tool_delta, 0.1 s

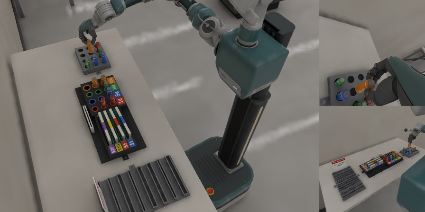R -332 1035 1201, -1 100 1, -95 -1 33, 17, tips 15 30 124, 25 62 125, 6 61 125, -9 40 58, -21 40 53. Base. Camera 1179, 1 79 61, 100 -1 0

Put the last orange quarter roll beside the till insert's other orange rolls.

R536488475500500500485t502514496i498491497m500494497r499501499l500501499 B500500500
